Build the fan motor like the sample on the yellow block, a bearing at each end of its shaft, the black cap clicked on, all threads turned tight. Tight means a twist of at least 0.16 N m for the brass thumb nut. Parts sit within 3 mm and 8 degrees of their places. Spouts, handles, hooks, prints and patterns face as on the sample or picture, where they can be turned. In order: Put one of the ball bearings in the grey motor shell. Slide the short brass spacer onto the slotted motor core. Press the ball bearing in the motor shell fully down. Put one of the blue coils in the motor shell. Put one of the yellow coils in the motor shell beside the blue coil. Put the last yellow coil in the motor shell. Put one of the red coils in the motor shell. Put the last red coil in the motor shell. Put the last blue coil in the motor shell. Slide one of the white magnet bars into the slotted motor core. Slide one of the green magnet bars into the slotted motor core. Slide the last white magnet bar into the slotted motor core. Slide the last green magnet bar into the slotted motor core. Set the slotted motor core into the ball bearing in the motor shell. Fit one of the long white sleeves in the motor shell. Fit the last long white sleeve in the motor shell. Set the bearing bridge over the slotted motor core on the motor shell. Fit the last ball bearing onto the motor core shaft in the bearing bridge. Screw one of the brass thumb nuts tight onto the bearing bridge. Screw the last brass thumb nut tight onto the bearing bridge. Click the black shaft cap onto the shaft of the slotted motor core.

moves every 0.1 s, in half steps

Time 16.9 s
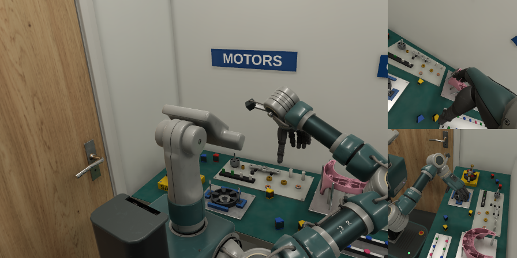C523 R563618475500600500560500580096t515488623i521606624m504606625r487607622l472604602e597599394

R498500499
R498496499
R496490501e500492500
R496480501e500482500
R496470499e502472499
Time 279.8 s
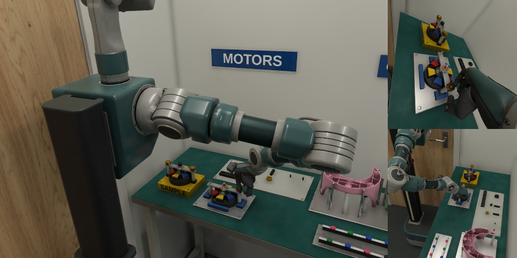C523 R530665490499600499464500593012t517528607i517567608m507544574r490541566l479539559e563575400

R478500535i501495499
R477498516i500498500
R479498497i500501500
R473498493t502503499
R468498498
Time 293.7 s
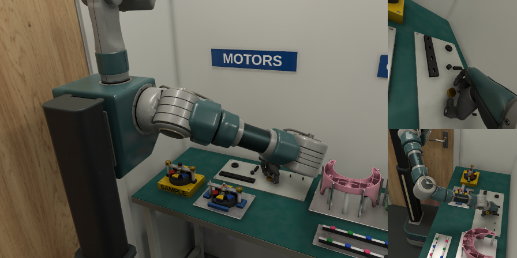C523 R561680528500600499464501593020t517522606i517572608m507543574r490540566l478539560e561597433

hold
hold
R498498499
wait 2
R498500499500498500500t500504500i500496500
Rt501505500i501495500
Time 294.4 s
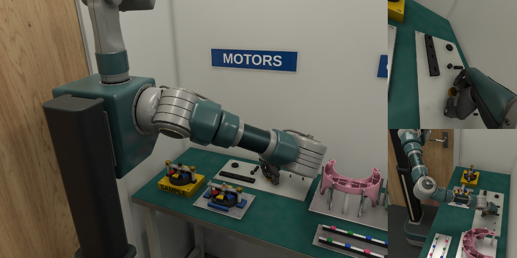C523 R561680528500600499463500593018t517524606i517570608m507543574r490540566l478539560e561598433

R496498501
Ri501495500
Ri500495500
R498498499t500501500i500495500
Rt500503500i500495500
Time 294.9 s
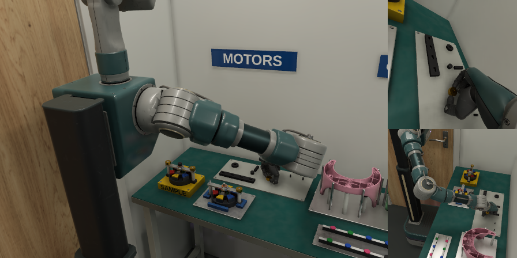C523 R561680528500600499463500593011t517527607i518563608m507543574r490540566l478539560e561598434

Rt500500499i500499499
Rt500502498i501498498m500500498r500500498l501500498
Rt500504498i501497498m500500497r500500497
R493492498m500500497l501500497
R481474492i500495499m500500497r500500497l501500497
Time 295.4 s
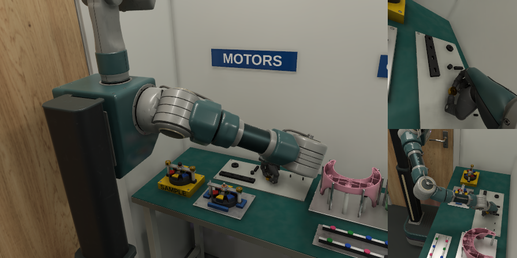C523 R560679528500600499463501593009t517529606i518563608m507544571r490540563l479539557e561597433

R465454486t500503499m500500497r500500497
R449438480i501494498m500500497l501500498
R436432476m500500497r500500497l500500498
R427432474
R420442471m500500497r500501497l500500498
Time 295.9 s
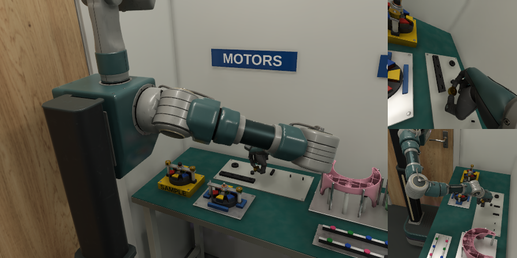C523 R545663522500600500464500593009t517530606i518563608m507544567r490540559l479539554e564589424

R412460465
R405478463498500501500m500500497l500501498e503486481
R401490462
R402494464m500501498r499501499
R401498462
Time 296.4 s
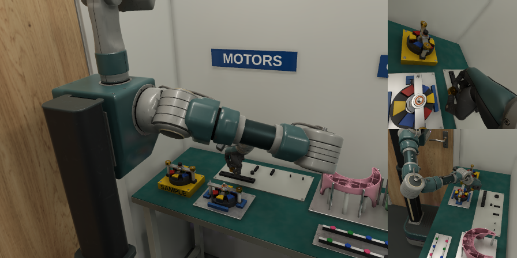C523 R521658513500600500464500593009t517530606i518563608m507544563r490541557l479540552e565587420

R405498463m500501499r500501499l500501499
R415498467
R429500473
R447508481t501502499r500502499l500501500
R466512488
